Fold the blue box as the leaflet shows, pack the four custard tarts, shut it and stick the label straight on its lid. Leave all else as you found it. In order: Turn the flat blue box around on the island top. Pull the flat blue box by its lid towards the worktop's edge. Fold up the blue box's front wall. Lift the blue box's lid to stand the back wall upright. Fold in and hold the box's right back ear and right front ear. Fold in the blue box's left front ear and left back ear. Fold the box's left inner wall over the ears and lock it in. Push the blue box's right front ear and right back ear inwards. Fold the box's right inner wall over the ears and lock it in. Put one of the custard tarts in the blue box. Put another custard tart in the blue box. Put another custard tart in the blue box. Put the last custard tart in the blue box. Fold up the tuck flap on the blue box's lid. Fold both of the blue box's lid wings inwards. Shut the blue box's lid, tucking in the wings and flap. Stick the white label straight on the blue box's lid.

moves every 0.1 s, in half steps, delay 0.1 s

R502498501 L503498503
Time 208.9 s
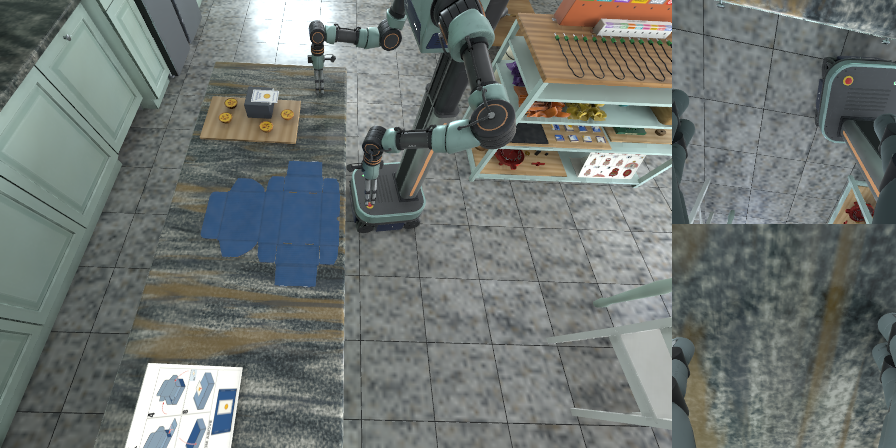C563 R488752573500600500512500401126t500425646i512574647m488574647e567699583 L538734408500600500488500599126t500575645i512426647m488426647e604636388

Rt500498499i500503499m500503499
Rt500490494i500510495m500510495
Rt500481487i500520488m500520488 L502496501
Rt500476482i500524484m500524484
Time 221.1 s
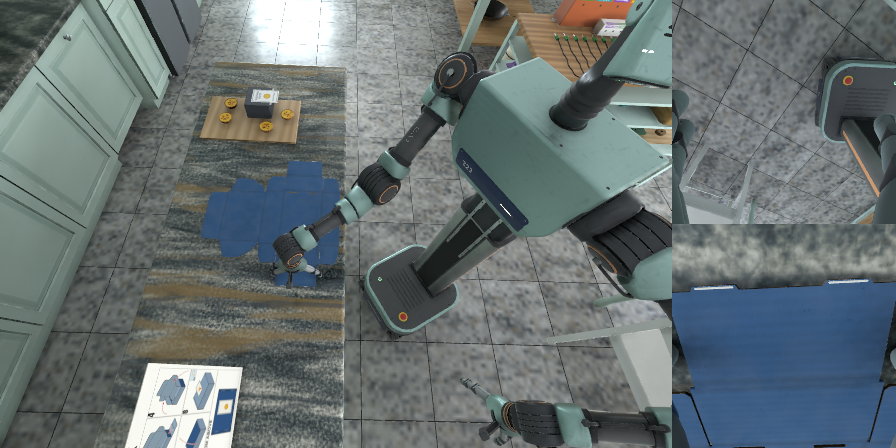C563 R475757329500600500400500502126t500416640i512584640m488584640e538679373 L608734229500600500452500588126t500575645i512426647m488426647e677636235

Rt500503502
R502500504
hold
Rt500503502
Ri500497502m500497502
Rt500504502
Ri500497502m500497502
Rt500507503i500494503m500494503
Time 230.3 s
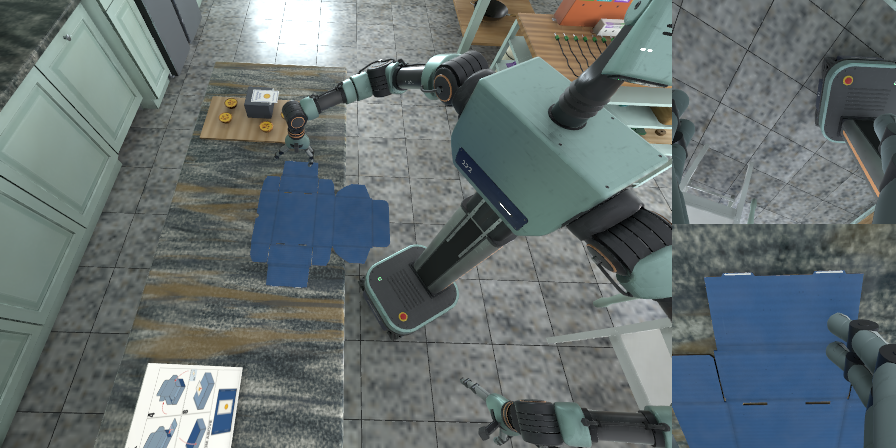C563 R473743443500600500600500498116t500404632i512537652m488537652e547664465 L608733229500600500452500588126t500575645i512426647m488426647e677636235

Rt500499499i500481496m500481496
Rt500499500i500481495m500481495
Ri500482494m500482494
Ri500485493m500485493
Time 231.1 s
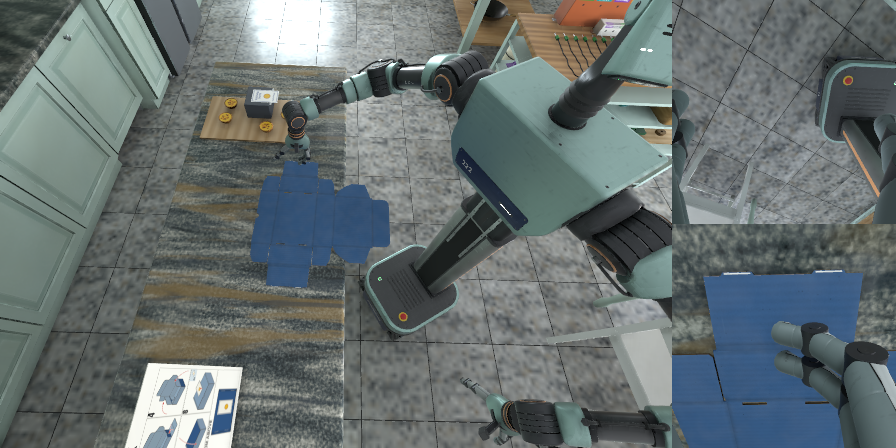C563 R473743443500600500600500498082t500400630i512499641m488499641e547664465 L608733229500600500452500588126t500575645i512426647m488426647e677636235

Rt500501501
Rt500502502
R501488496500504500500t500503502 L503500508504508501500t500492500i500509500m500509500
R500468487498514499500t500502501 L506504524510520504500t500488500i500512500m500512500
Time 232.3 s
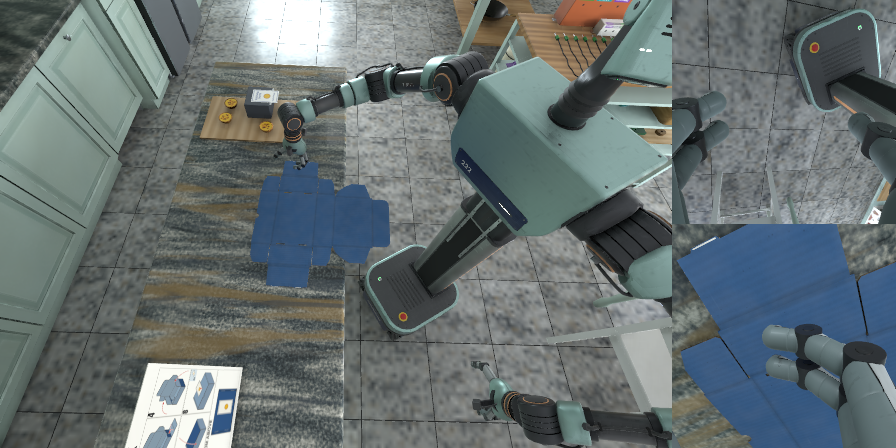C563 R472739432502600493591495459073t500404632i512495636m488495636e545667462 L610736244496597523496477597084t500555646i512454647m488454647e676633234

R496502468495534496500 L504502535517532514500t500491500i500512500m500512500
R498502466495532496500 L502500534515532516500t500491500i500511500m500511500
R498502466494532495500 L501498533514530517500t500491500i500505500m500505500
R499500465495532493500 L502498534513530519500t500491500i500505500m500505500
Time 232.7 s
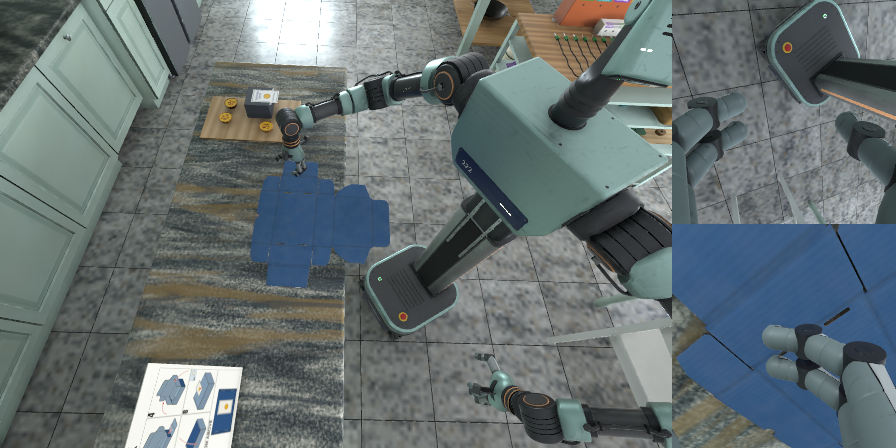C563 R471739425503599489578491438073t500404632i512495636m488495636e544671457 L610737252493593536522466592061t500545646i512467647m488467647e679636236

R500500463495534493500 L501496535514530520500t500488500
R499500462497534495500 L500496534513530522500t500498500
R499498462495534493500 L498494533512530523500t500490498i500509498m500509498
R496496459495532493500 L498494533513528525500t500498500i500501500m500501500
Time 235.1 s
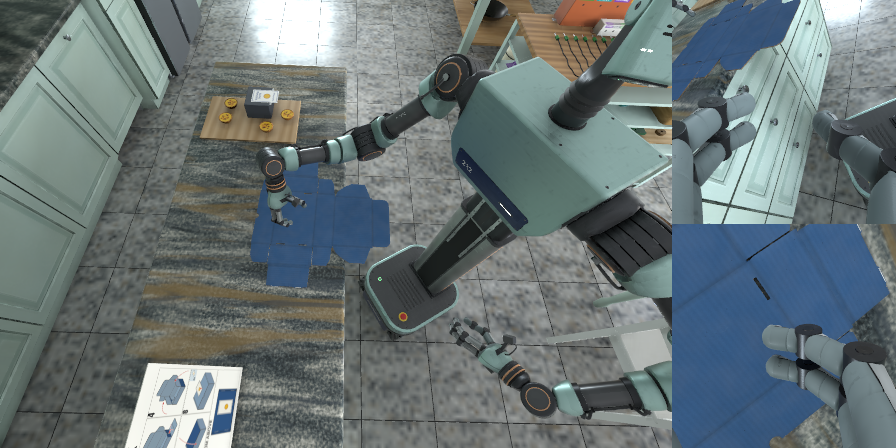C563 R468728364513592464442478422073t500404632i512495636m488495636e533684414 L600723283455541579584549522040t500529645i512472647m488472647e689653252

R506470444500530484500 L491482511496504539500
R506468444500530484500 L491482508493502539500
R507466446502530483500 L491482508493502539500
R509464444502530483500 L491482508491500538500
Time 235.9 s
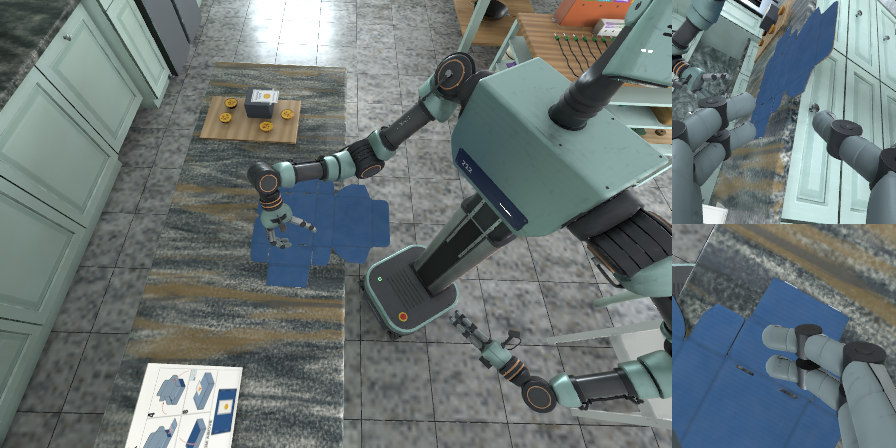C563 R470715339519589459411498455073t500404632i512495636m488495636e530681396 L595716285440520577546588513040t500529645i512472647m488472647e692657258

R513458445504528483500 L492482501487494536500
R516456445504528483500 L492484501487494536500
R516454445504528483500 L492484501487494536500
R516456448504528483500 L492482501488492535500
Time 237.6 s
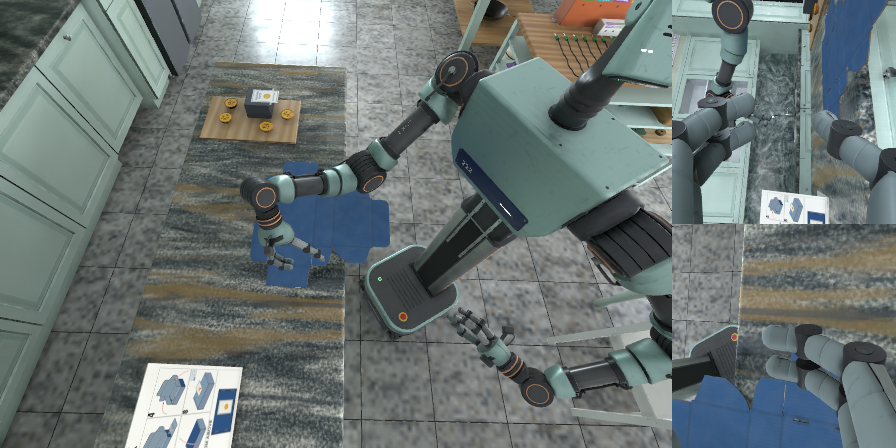C563 R475699318523587456403521491073t500404632i512495636m488495636e528674380 L591710285429500571500600500040t500529645i512472647m488472647e693662265

B504491472
B506486457
B508483445
B509480436
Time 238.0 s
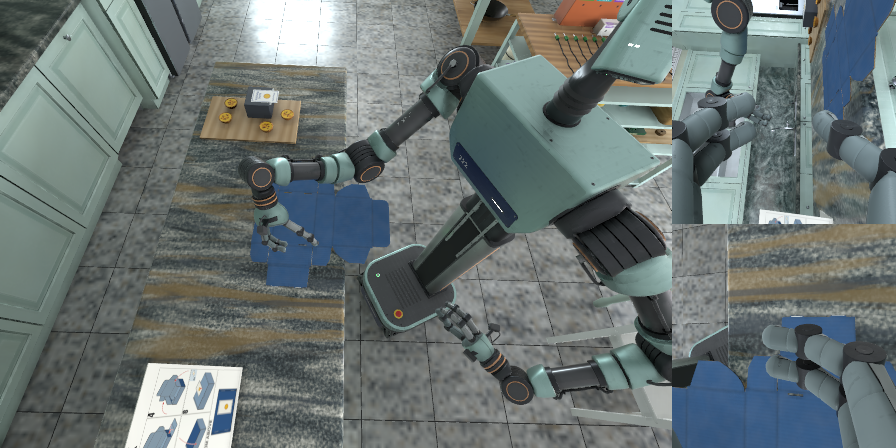C563 R468699334518587454402521501073t500404632i512495636m488495636e527674389 L580710291436499577500600500040t500529645i512472647m488472647e682662262

B510478430
B511476425
B511477426
B510478430
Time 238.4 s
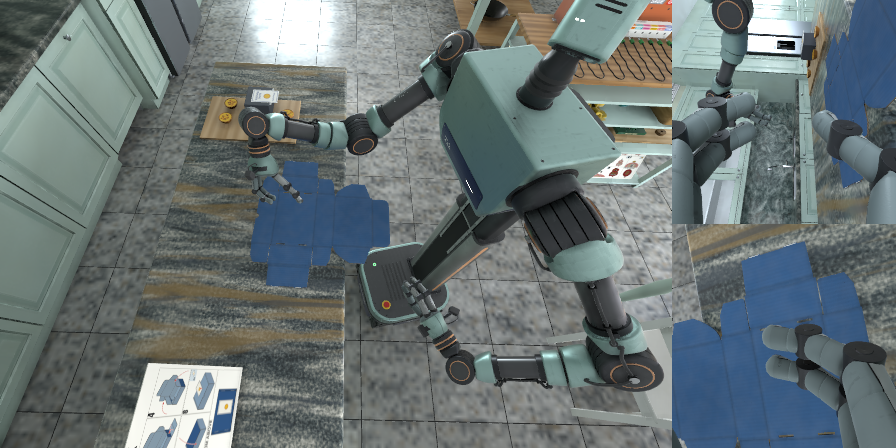C563 R457699375508587451405521521073t500404632i512495636m488495636e526674415 L557710309454500589500600500040t500529645i512472647m488472647e653662259

B508481439
B507484448
B506487458
B504492472
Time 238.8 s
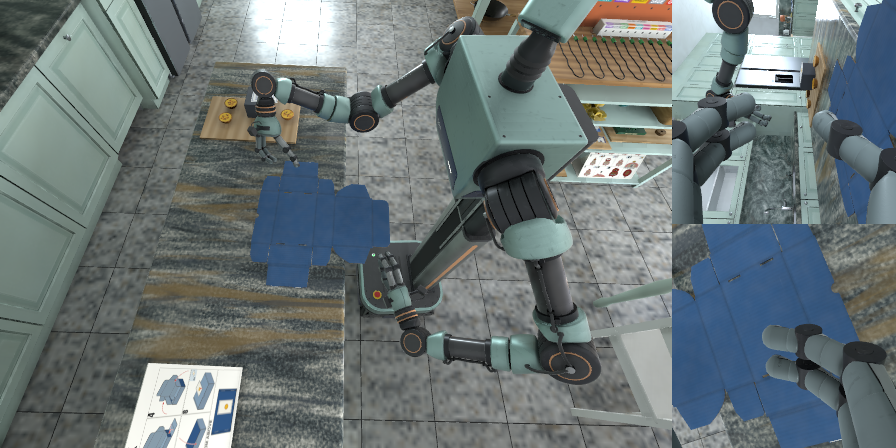C563 R455699410500587450410521537073t500404632i512495636m488495636e530674438 L542710327470500595500600500040t500529645i512472647m488472647e625662261

B502497488
R503498497
hold
hold
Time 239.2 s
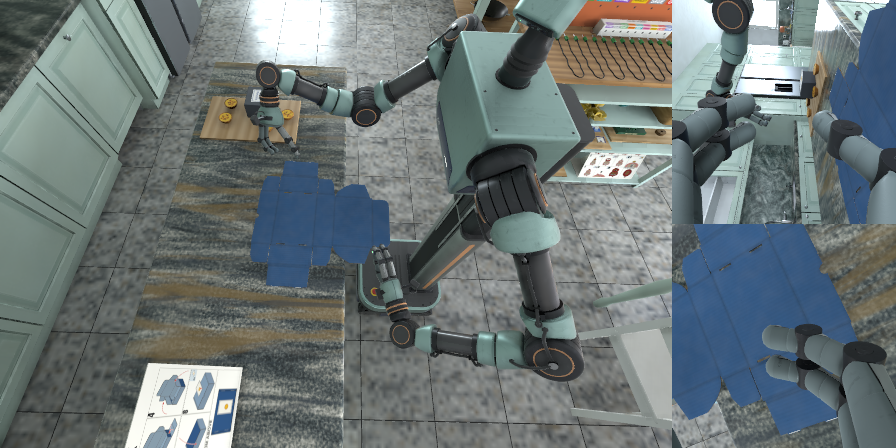C563 R455699416498587450411521541073t500404632i512495636m488495636e532674444 L539710330474500596500600500040t500529645i512472647m488472647e618662262

hold
hold
hold
R503506503e500506500 L502506501e500508500
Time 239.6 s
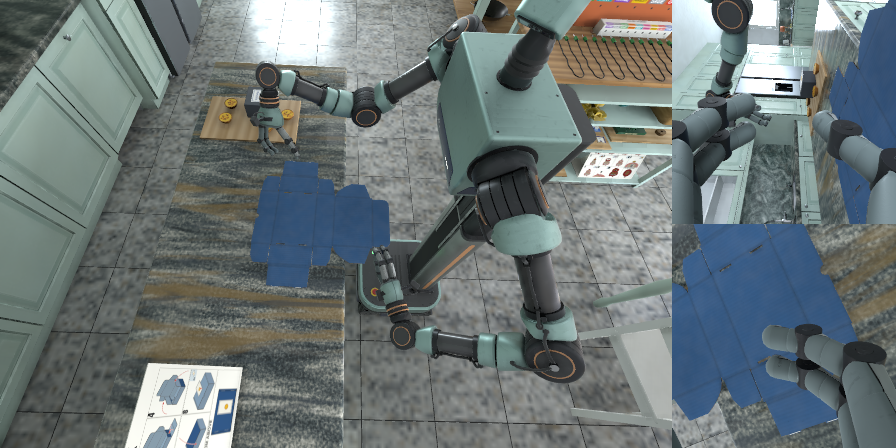C563 R455699416498587450411521541073t500404632i512495636m488495636e532674444 L539710330473500596500600500040t500529645i512472647m488472647e618662262

R503520500e500520500 L503520500e500522500
R503536500e500536500 L503536500e500538503
R502546501e500542500 L502548501e502552507
R502550501e500544500 L500550503e501554508
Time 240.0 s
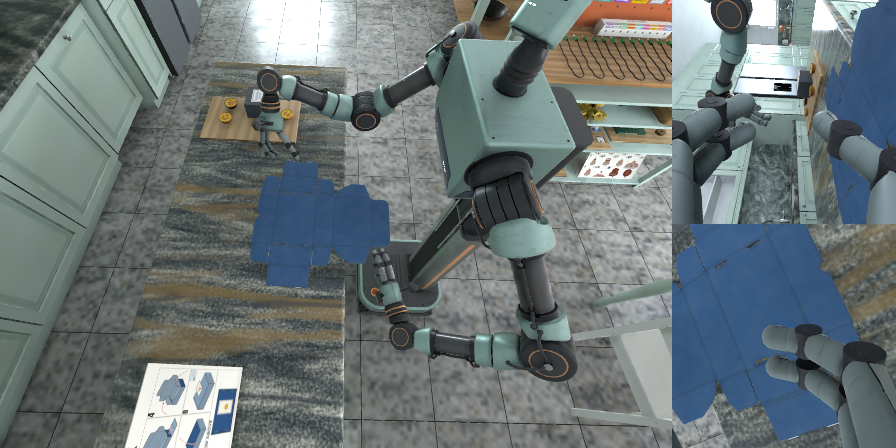C563 R455705416498587450411521541073t500404632i512495636m488495636e532678444 L540716330473500596500600500040t500529645i512472647m488472647e618667263

R503546503e500544500 L503546503e500550506
R503540503e500542500 L503540503e500542500
R503540503e500542500 L504542501e500544500
R502540501e497542500 L504540501e498544499
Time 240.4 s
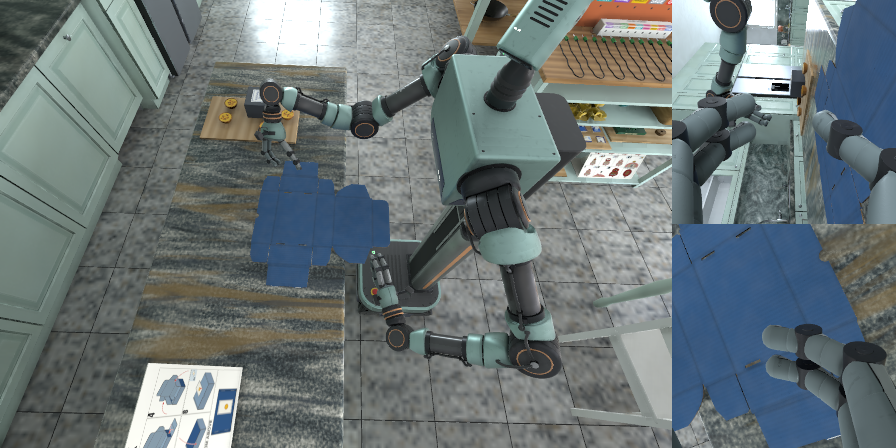C563 R455716416498587450411521541073t500404632i512495636m488495636e532688444 L539726330473500596500600500040t500529645i512472647m488472647e618678264

R502538501e497540500 L502538501e498540496
R502528501e496538499 L502528501e495528488
Re497522500 L502512501e496514489
hold
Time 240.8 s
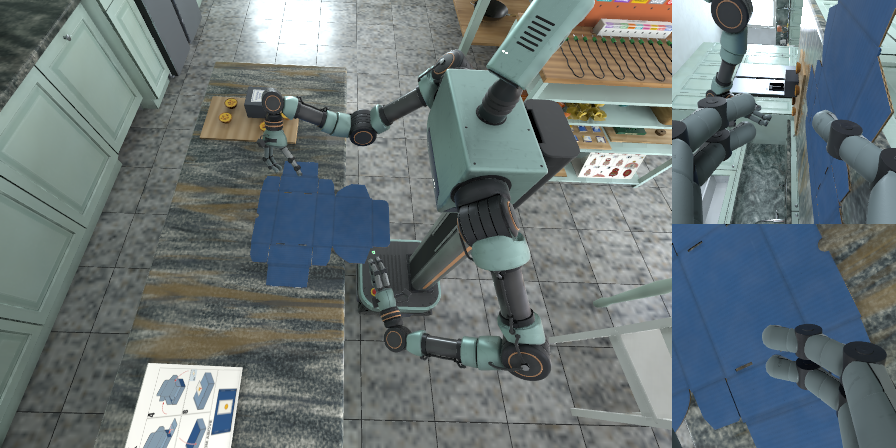C563 R455723416498587450411521541073t500404632i512495636m488495636e532697444 L540734330474500596500600500040t500529645i512472647m488472647e618686263

hold
hold
hold
L500546500500500503500
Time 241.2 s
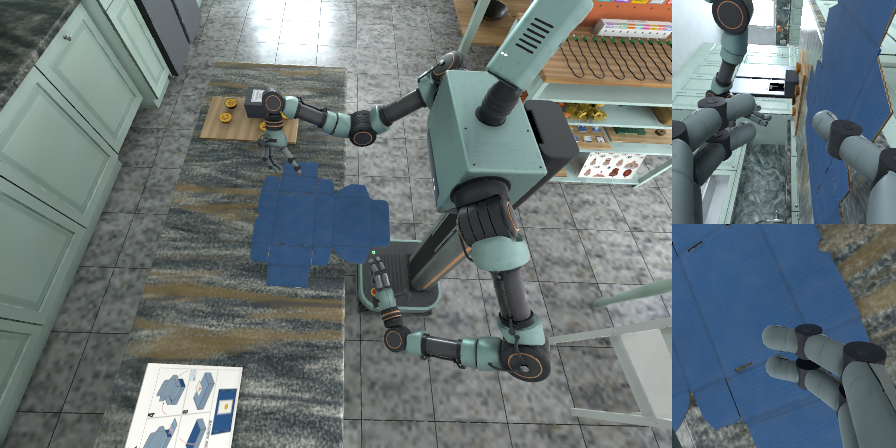C563 R455723416498587450411521541073t500404632i512495636m488495636e532698444 L540733330473500596500600500040t500529645i512472647m488472647e618686262

L499592502499500507500
L498606511
L497594521499500504500
L489570543
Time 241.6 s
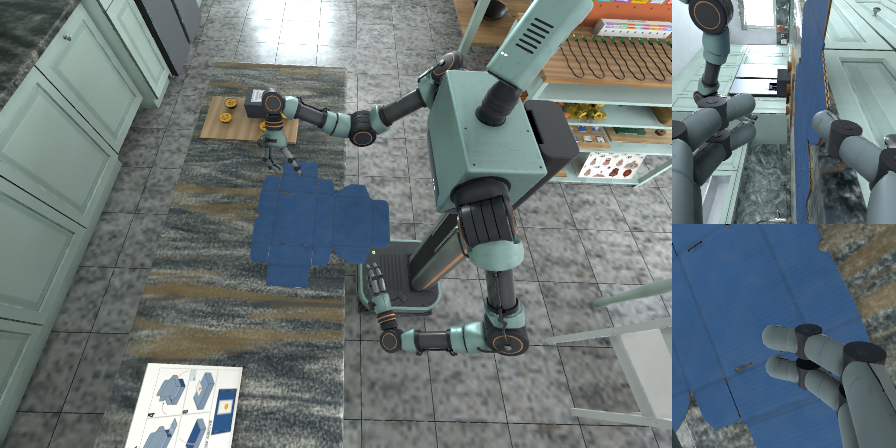C563 R455723416498587450411521541073t500404632i512495636m488495636e532698444 L539751331473498596496600501040t500529645i512472647m488472647e618701276

L483540562497502503500
L482516569
L483508572
L481504574
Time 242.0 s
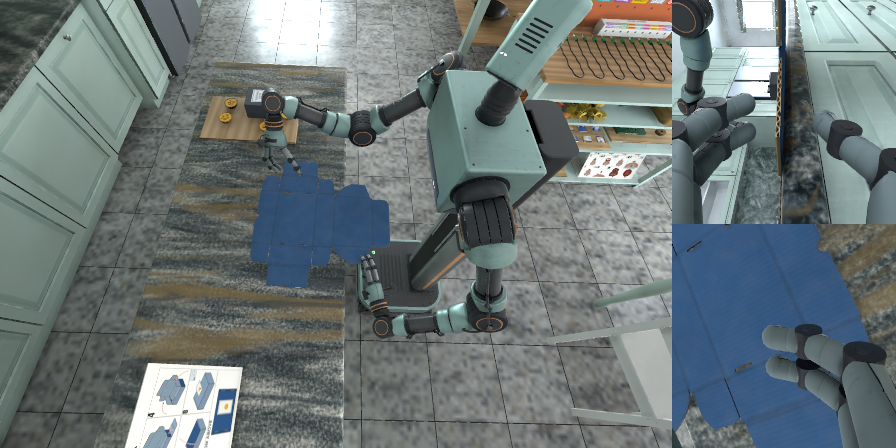C563 R455723416498587450411521541073t500404632i512495636m488495636e532698444 L535759344474498597494600500040t500529645i512472647m488472647e614712291

L484504568
L490500542
hold
L502500501
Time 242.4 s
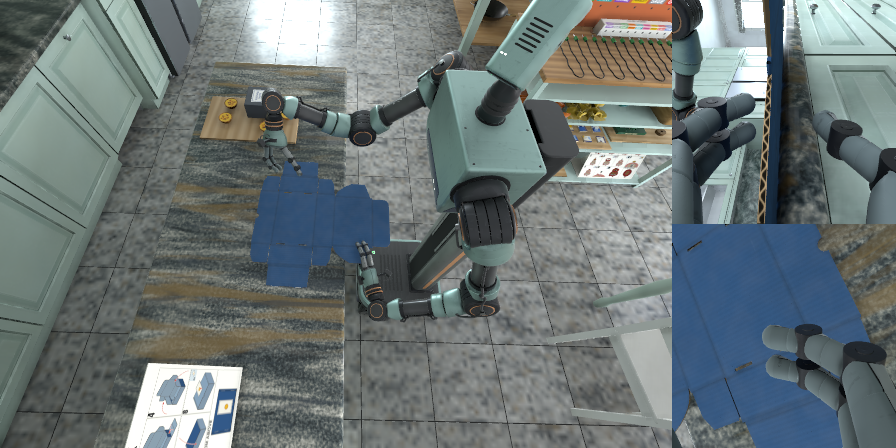C563 R455723416498587450411521541073t500404632i512495636m488495636e532698444 L532760355474499597494600500040t500529645i512472647m488472647e613716301

hold
Lt500496500i500505500m500505500
Lt500495500
Lt500495500i500505500m500505500
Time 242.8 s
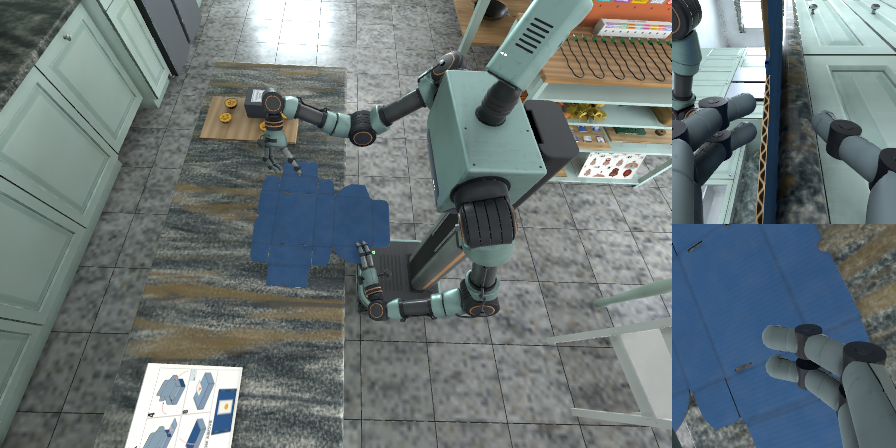C563 R455723416498587450411521541073t500404632i512495636m488495636e532698444 L532760355474499597495600500037t500528645i512474647m488474647e613716301

L501498498t500495500i500506500m500506500
Lt500495500i500505500m500505500
Lt500495500i500505500m500505500
Lt500495500i500506500m500506500
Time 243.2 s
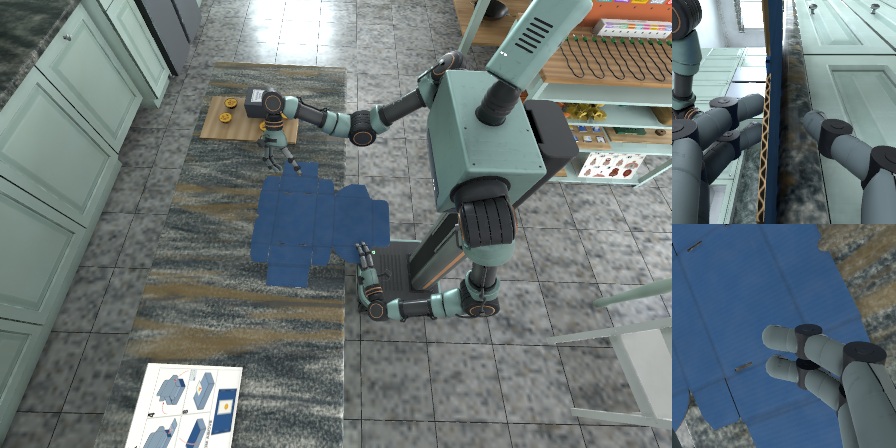C563 R455723416498587450411521541073t500404632i512495636m488495636e532698444 L532760355474499597495600500025t500522645i512480647m488480647e613716301

Lt500495500i500505500m500506500
Lt500495500i500506500m500506500
Lt500495500i500501500m500506500
Lt500495500m500501500
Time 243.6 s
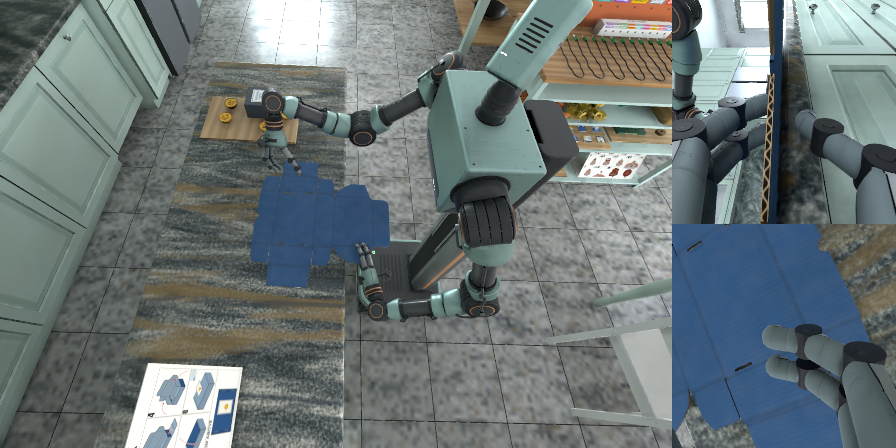C563 R455723416498587450411521541073t500404632i512495636m488495636e532698444 L532760355474499597495600500014t500516645i512485647m488485647e613716301

Lt500495500
Lt500495500
Lt500495500m500500499
Lt500495500
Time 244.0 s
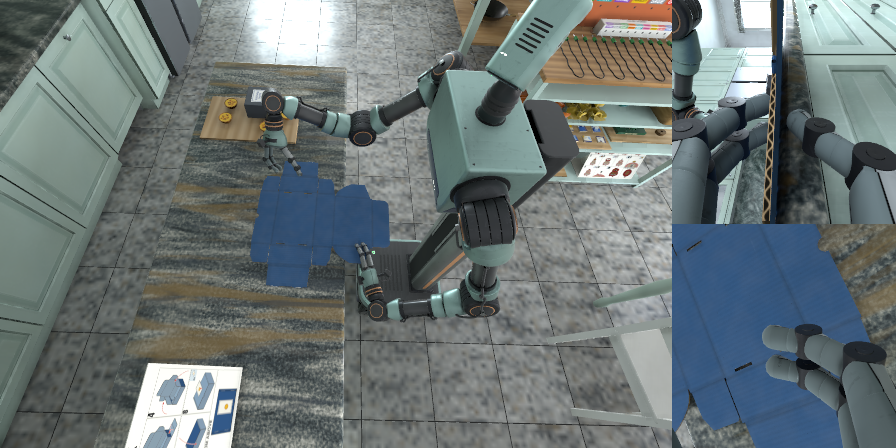C563 R455723416498587450411521541073t500404632i512495636m488495636e532698444 L532760355474499597495600500008t500510645i512484647m488485647e613716301

Lt500499499i500503499m500503499
Lt500494497i500507498m500508498
Lt500489493i500512495m500513495
Lt500485492i500515494m500516494
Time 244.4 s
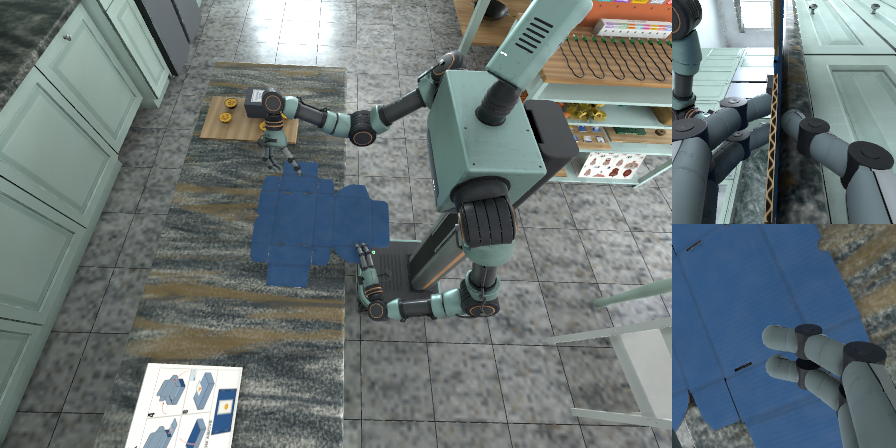C563 R455723416498587450411521541073t500404632i512495636m488495636e532698444 L532760355474499597495600500001t500505644i512487646m488487646e613716301

Lm500514494
L503500500t500487493m500514494
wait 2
R494510492500498500500 L523500504500498500500
R485522484 L546500508500496500500
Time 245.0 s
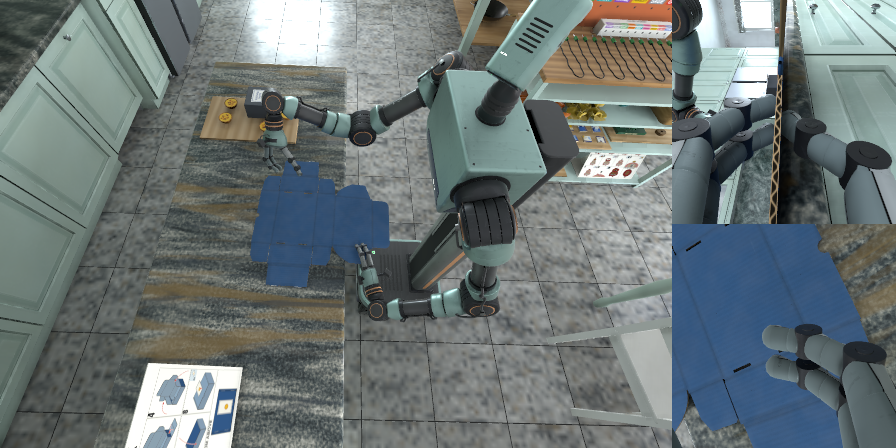C563 R455723416498587450411521541073t500404632i512495636m488495636e532698444 L532760355474499597494600500000t500504643i512489645m488489646e613716301

R480528480500496500500 L556498509500494500500
R480526480 L556498509
R480526480499496502500 L555498510500496500500
R482526481499496502500 L552498510500496500500
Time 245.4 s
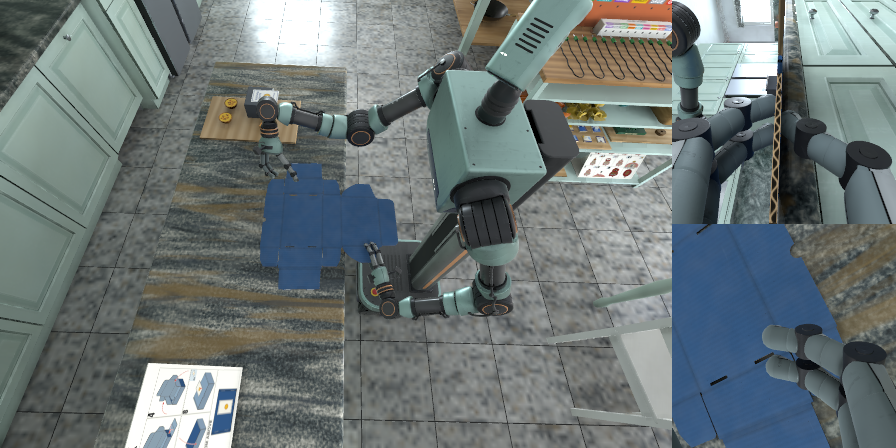C563 R451729412500587450410522538073t500404632i512494636m488495636e529695441 L542760357471499596495600500000t500504643i512489646m488489646e623712302

R482526481502496501500 L552498510500496500500
R480524483 L550498509500496500500
R489514491 L532498506
R498504496
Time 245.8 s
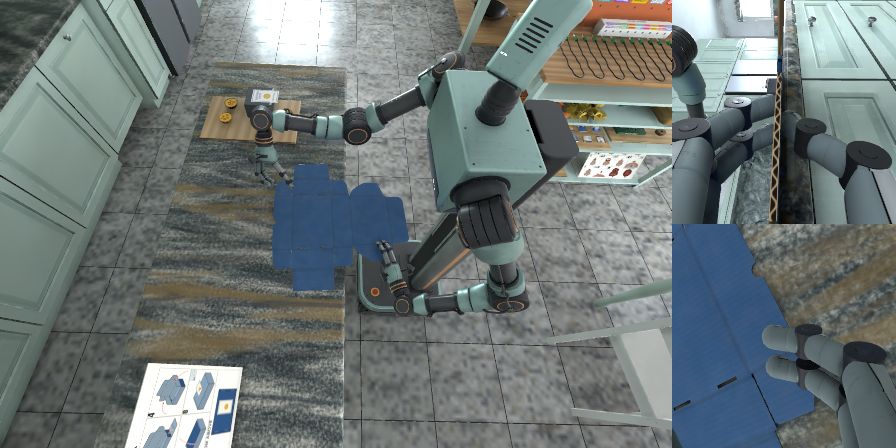C563 R447735408501587450409521536073t500404632i512494636m488495636e526690439 L553760359467499595495600499000t500504643i512489646m488489646e631708303

R503500500500500500500
hold
hold
hold
hold
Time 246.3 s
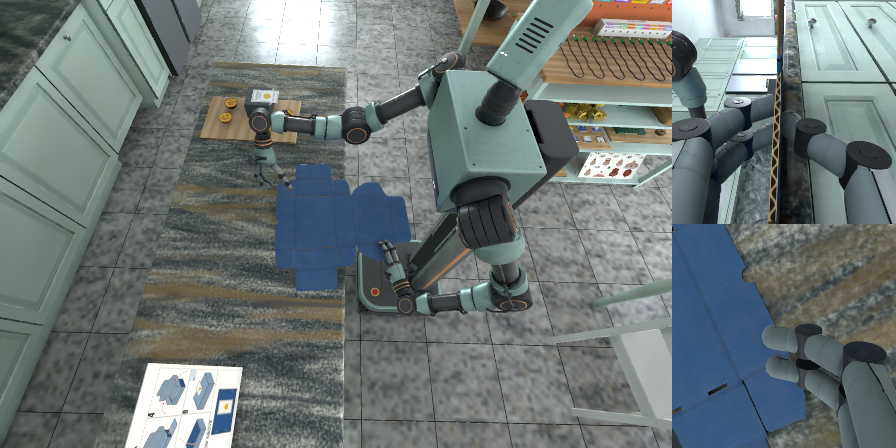C563 R446735408501587450409521536073t500404632i512494636m488495636e525690439 L554760359467499594495600500000t500504643i512489646m488489646e632707303

L500510500499500510500
R501502498 L498522499499500520500
R500526482500494500500 L497526500499500523500
R500550466500490500500 L497528500498500524500
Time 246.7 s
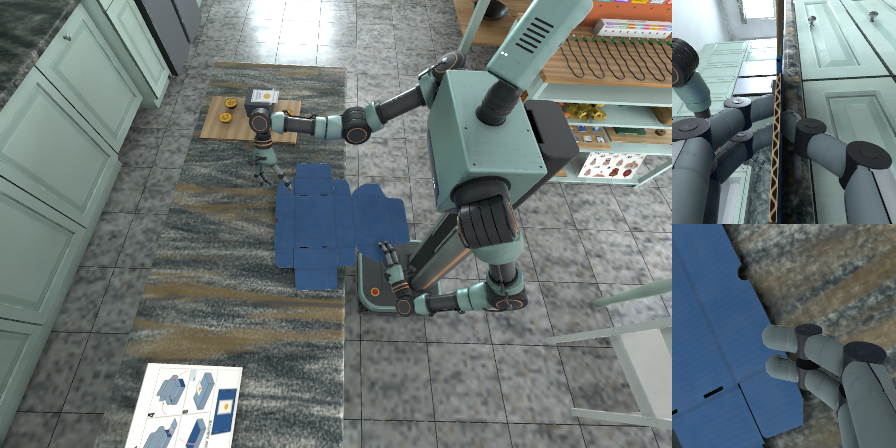C563 R446736407501587450409521536073t500404632i512494636m488495636e525690438 L554763359467496594486599499000t500504643i512489646m488489646e630709304

R502558473499492502500 L497528500498500524500
R506558490 L497526500499500523500
R517546499 L499514502
R527532502500500500500 L502502501499500504500
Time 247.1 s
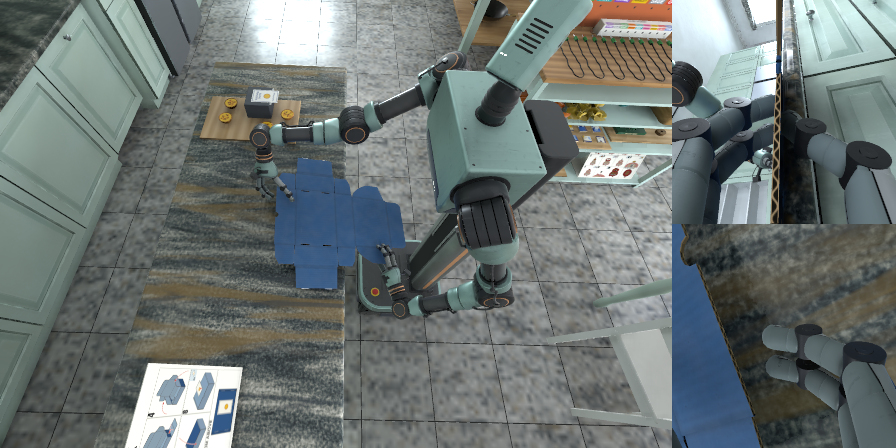C563 R447749402503586450407521531073t500404632i512494636m488495636e523687436 L553769359468491594470595499000t500504643i512489646m488489646e624713307

R536516502
R540504503
R543500503 L502500501
R540498503
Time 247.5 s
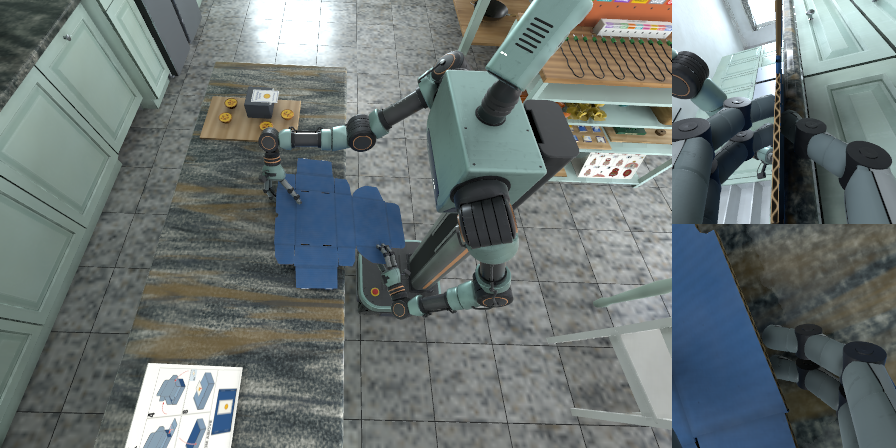C563 R454752403503587450407521531073t500404632i512494636m488495636e530696436 L553769359468491594469595498000t500504643i512489646m488489646e623714307

R524498502
hold
hold
R502498501
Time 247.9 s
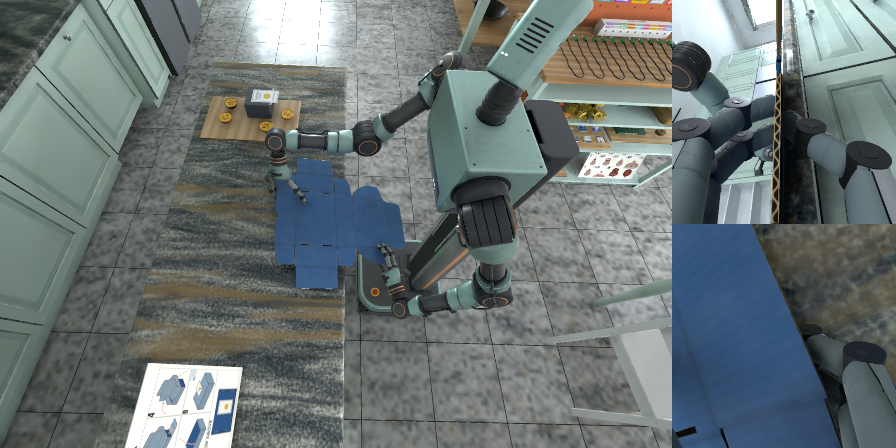C563 R458753403503587450407521531073t500404632i512494636m488495636e536701435 L553769359468491594469595498000t500504643i512489646m488489646e623714307

hold
hold
L503496497t500493497i500506498m500507498
L504494493t500499500i500501500m500501500
L504494490t500501500i500499500m500499500
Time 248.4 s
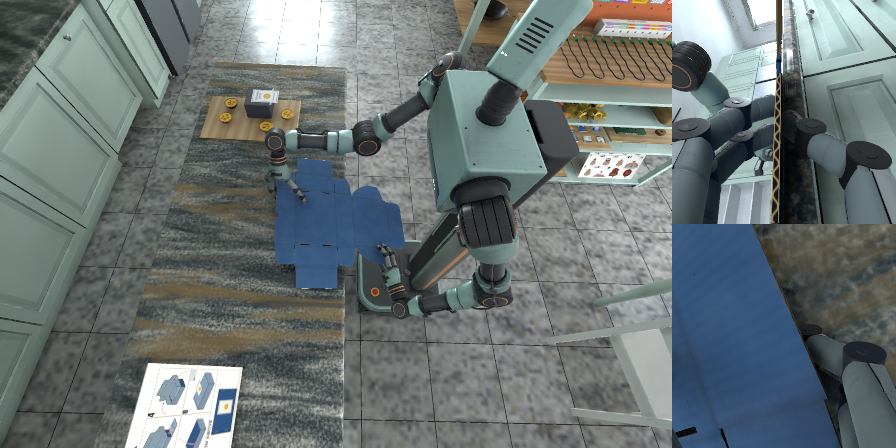C563 R458752403503587450407521531073t500404632i512494636m488495636e535701435 L553769359468491594469595498000t500504643i512488646m488489646e623714307

L503492487t500503500i500497500m500497500
L504490474t500504499i500496499m500496499
L507488458t500512500i500492500m500492500
L510486443t500521501i500484500m500484500
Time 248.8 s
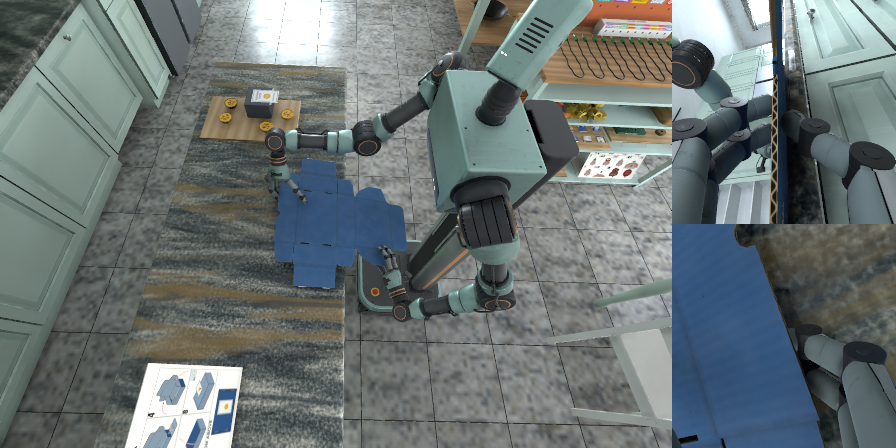C563 R458752403503587450407521531073t500404632i512494636m488495636e535701435 L553767355468491594469595498004t500507644i512486646m488487646e624712304

L513484432t500520502i500486501m500486501
L516484427i500491500
L509480428500500497500t500507501i500497500
L490466444500500484500
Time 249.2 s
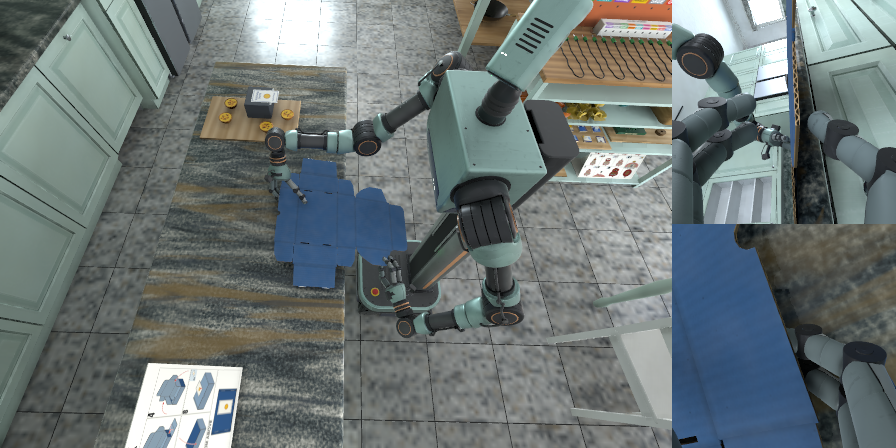C563 R458752403503587450407521531073t500404632i512494636m488495636e535701435 L556764341468492594469595498038t500527645i512472646m488472647e624708293

L472450465501498472500
L461444484502498464500
L454442495502498464500
L452442498502498464500
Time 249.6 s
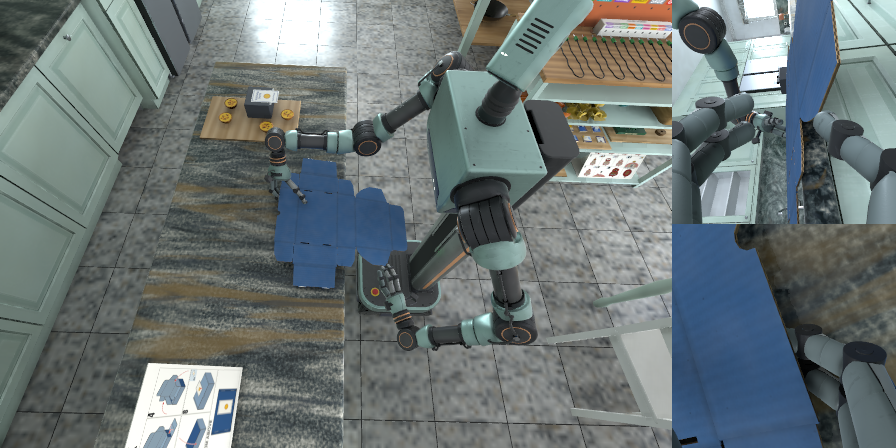C563 R458752403503587450407521531073t500404632i512494636m488495636e535701435 L550755332467497594487599498042t500530646i512471646m488471647e625700281

L454444498502496464500
L454444498503496463500
L455444500503498463500
L454450505502498464500
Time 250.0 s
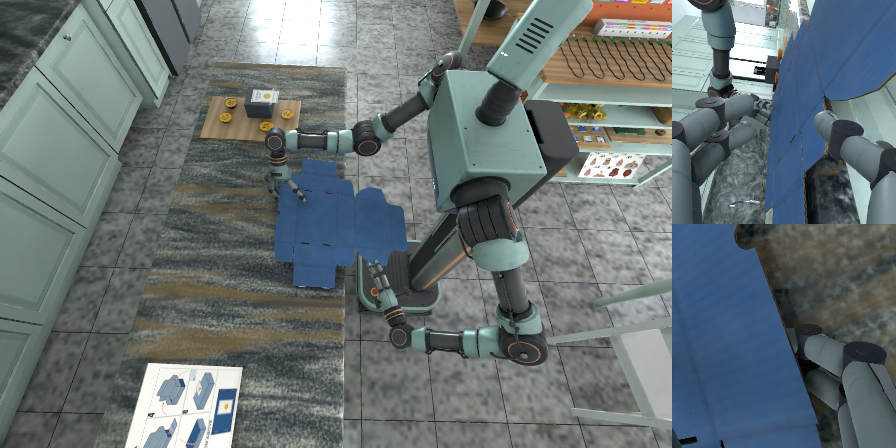C563 R458752403503587450407521531073t500404632i512494636m488495636e535701435 L540743331466506594514599499042t500530646i512471646m488471647e622691269

L452454509501498462500
L453462515501496462500
L452470525503496463500
L453480533502498464500
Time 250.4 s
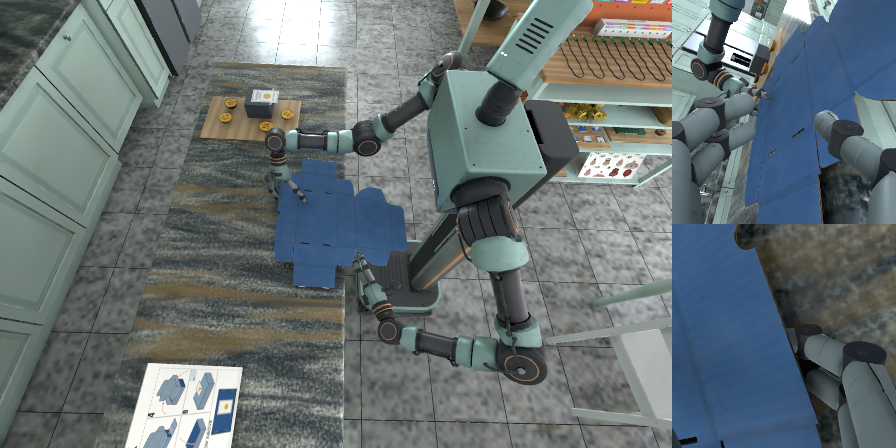C563 R458752403503587450407521531073t500404632i512494636m488495636e535701435 L529734333468515593541591500042t500530646i512471646m488471647e614685260

L453486542500498463500
L454494547501498462500
L453502555501498462500
L453506557501498462500
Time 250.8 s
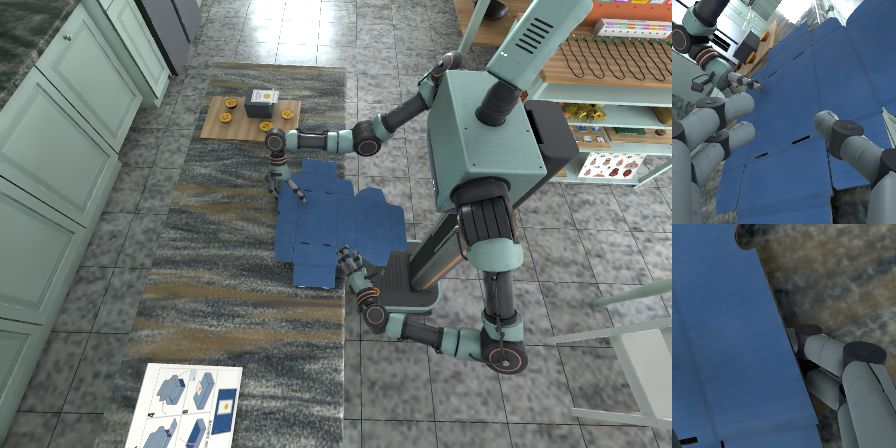C563 R458752403503587450407521531073t500404632i512495636m488495636e536701435 L519732341471522593564577502042t500530646i512471646m488471647e610697268

L452506562501498462500
L453508560500498463500
L452508559499498462500
L452508559500498460500
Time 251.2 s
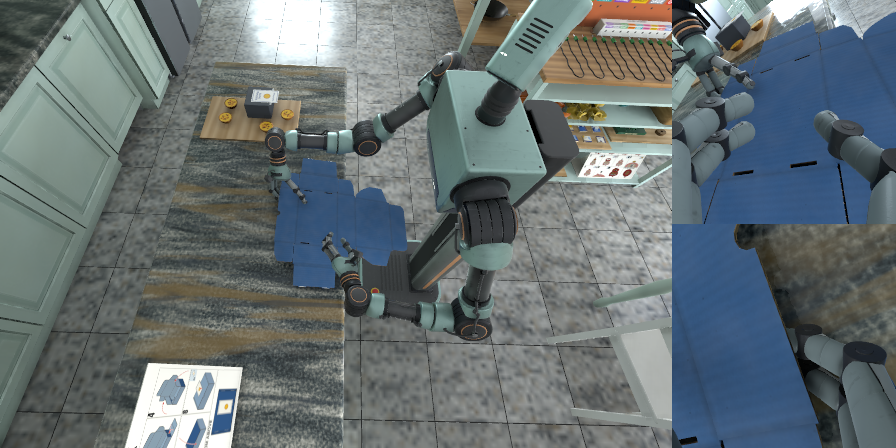C563 R458752403503587450407521531073t500404632i512494636m488495636e536701435 L508734354477528593582556504042t500530646i512471646m488471647e601714288

L452508559501498462500
L453510557500498463500
L454514556500498463500
L464530548499498470500
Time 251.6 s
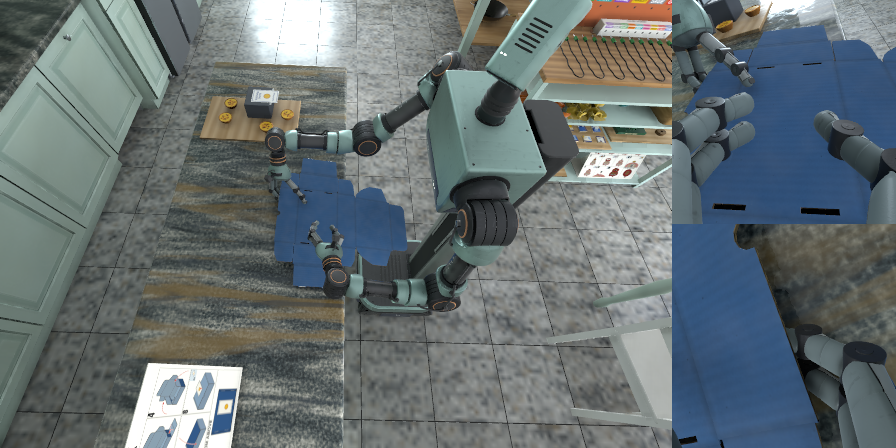C563 R458753403503587450407521531073t500404632i512494636m488495636e536701435 L498736366485533593595531505042t500530646i512471646m488471647e586722308

L476546534500498479500
L488552516
L497548503500500497500
R506498500 L503538500
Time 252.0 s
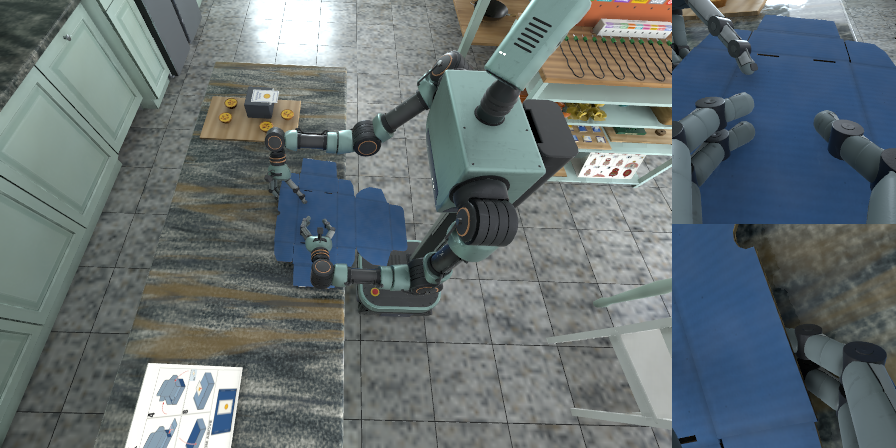C563 R458753403503587450407521531073t500404632i512494636m488495636e536701435 L492745374489534593599515506042t500530646i512471646m488471647e578722318

R507500501 L503526500
R507500501i500498498 L503524500
R507498501i500495496 L503524500
R508496499i500492493 L504526498
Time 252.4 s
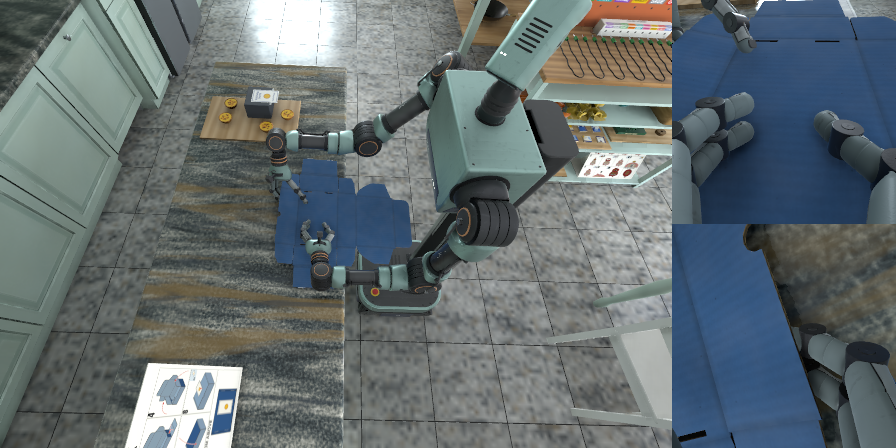C563 R459753403503587450407522531075t500404632i512498639m488495636e536702435 L492751374490534593599515506042t500530646i512471646m488470647e577722318

R507496498i500489492 L504528498
Ri500487491 L503522497
Ri500486490
R502496501i500486489
